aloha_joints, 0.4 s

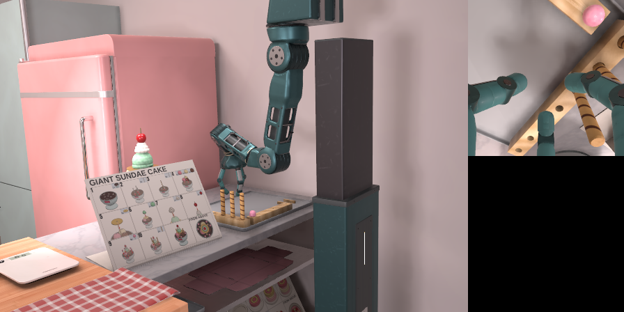R joints 6 6 108 -41 -102 -112, 405 -106 120, 0 0 -100, -4 100 0, 44, tips 0 -30 152, 26 15 153, -26 15 152. Torso joints 831. Base. Camera -756 1314 563, 62 -76 -16, -78 -63 -4
[0.111, 0.101, 1.877, -0.708, -1.787, -1.946, 0.30, 0.000, -0.030, 0.152, 0.026, 0.015, 0.153, -0.026, 0.015, 0.152, 0.831, 0.000, 0.000, 0.000]

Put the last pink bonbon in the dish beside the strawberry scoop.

[0.111, -0.114, 1.990, -0.712, -1.761, -1.809, 0.30, 0.000, -0.031, 0.152, 0.027, 0.015, 0.152, -0.027, 0.015, 0.152, 0.831, 0.000, 0.000, 0.000]
